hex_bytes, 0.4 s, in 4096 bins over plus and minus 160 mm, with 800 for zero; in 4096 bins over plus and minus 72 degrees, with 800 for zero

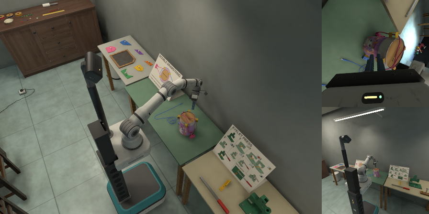R 251 1526 1306, -15 79 -60, -20 -62 -76, 8. Base. Camera 1718, -1 76 66, 100 2 0

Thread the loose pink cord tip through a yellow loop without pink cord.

8148409177BC8077FEEAA800800800
